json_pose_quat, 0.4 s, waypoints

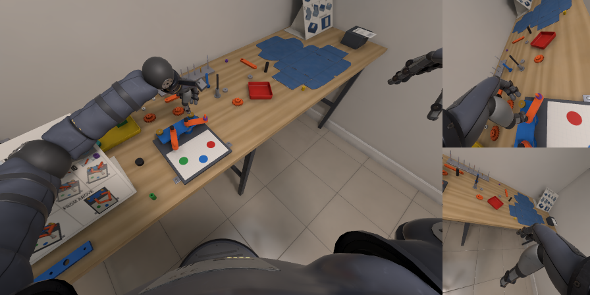R 380 -479 1128, 0 0 -100, 100 0 0, 96, tips 15 -12 123, 21 106 124, 4 106 125, -13 107 122, -28 104 102. L 619 31 942, 1 0 -100, -92 39 0, 34, tips 15 -22 124, 24 -71 125, 6 -72 126, -10 -40 66, -22 -39 59. Base. Camera 121 -11 1396, 55 -8 -83, -14 -99 0
{"right": {"position": [0.380, -0.479, 1.128], "rotation": [0.001, -0.707, -0.707, -0.001], "gripper": 0.096, "thumb": [0.015, -0.012, 0.123], "index": [0.021, 0.106, 0.124], "middle": [0.004, 0.106, 0.125], "ring": [-0.013, 0.107, 0.122], "little": [-0.028, 0.104, 0.102]}, "left": {"position": [0.619, 0.031, 0.942], "rotation": [0.002, -0.551, 0.835, -0.002], "gripper": 0.034, "thumb": [0.015, -0.022, 0.124], "index": [0.024, -0.071, 0.125], "middle": [0.006, -0.072, 0.126], "ring": [-0.010, -0.040, 0.066], "little": [-0.022, -0.039, 0.059]}, "base": [0.000, 0.000, 0.000]}

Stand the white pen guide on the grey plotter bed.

{"right": {"position": [0.379, -0.479, 1.128], "rotation": [0.001, -0.707, -0.707, 0.000]}, "left": {"position": [0.614, 0.136, 0.970], "rotation": [0.000, -0.634, 0.773, -0.002], "ring": [-0.010, -0.041, 0.065], "little": [-0.021, -0.039, 0.060]}}
